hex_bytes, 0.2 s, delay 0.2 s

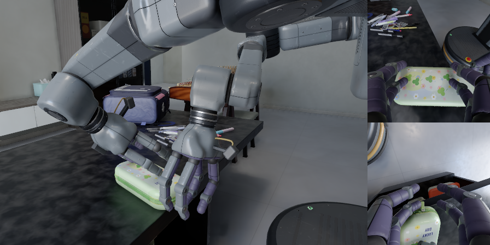R 5 324 513, -19 96 -19, -61 -27 -74, 40, tips 22 -30 176, 22 29 176, -22 29 176, -22 -28 176. L -92 272 650, 53 68 51, 70 0 -72, 102, tips 22 61 176, 22 -61 176, -22 -61 176, -22 60 176. Camera 356, 0 26 97, 100 0 0

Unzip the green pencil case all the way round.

7B48F884774D752A6EBD280080080080080080080080080080080080080080080080080080052F800800800800800800800800800800800800
